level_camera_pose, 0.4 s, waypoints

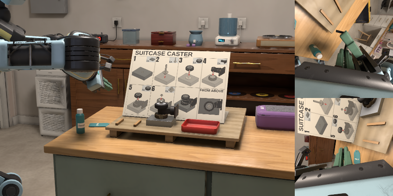R -153 308 1530, 47 54 70, 20 70 -68, 4. L -199 299 1517, 20 70 -68, 19 -71 -68, 4. Base. Camera 1154, 0 23 97, 100 1 0
R462577633547554570520570432004 L450575629520570432519429432004 B500500500

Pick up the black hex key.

R462577633546554570520570432000 L450575629520570432519429432019
